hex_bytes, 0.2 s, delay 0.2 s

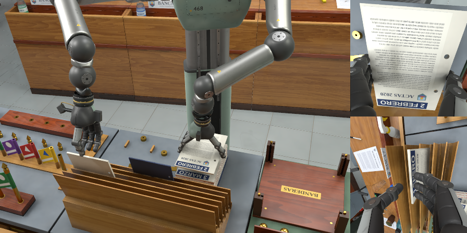R -330 830 907, -10 95 -29, 31 31 90, 21, tips 0 -20 145, 23 19 147, 0 19 147, -23 19 147. L 37 1046 1099, -3 100 4, 94 4 -34, 126, tips 0 83 140, 23 -80 143, 0 -80 143, -23 -80 143. Base. Camera 1165, -4 62 78, 100 6 0

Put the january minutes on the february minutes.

80E80981D800800800D3E8008008008008008008008008008008008007FC7FB80180080080000080080080080080080080080E80D80080E80D800800800
